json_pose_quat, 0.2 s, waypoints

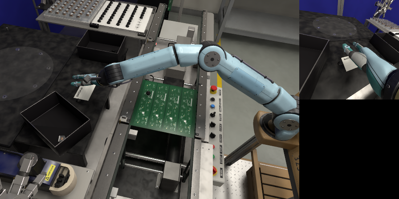R 1134 -37 61, 29 25 -92, 74 -67 6, 45, tips 68 88 87, 34 143 98, 6 153 103, -23 143 100, -48 120 86. Camera 765 599 867, 6 -64 -77, -98 -19 8
{"arm": {"position": [1.134, -0.037, 0.061], "rotation": [0.054, -0.893, -0.405, -0.190], "gripper": 0.045, "thumb": [0.068, 0.088, 0.087], "index": [0.034, 0.143, 0.098], "middle": [0.006, 0.153, 0.103], "ring": [-0.023, 0.143, 0.100], "little": [-0.048, 0.120, 0.086]}}

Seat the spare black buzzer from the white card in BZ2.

{"arm": {"position": [1.153, -0.042, 0.062], "rotation": [0.054, -0.928, -0.300, -0.216], "thumb": [0.069, 0.088, 0.087], "index": [0.034, 0.143, 0.097], "ring": [-0.023, 0.146, 0.096], "little": [-0.049, 0.121, 0.086]}}
